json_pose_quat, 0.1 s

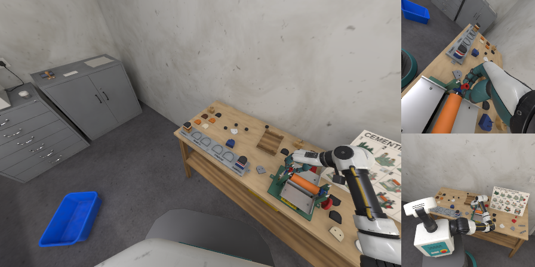R 438 -353 140, 1 2 -100, 49 87 2, 9, tips 15 33 124, 23 59 125, 6 55 125, -10 43 56, -22 42 51. Base. Camera 70 9 727, 65 13 -75, 19 -98 0
{"arm": {"position": [0.438, -0.353, 0.140], "rotation": [0.001, 0.253, 0.967, 0.010], "gripper": 0.009, "thumb": [0.015, 0.033, 0.124], "index": [0.023, 0.059, 0.125], "middle": [0.006, 0.055, 0.125], "ring": [-0.010, 0.043, 0.056], "little": [-0.022, 0.042, 0.051]}, "base": [0.000, 0.000, 0.000]}

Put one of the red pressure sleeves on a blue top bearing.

{"arm": {"position": [0.438, -0.353, 0.135], "gripper": 0.000, "thumb": [0.016, 0.046, 0.120], "index": [0.023, 0.052, 0.123], "middle": [0.006, 0.050, 0.123], "little": [-0.021, 0.042, 0.051]}}
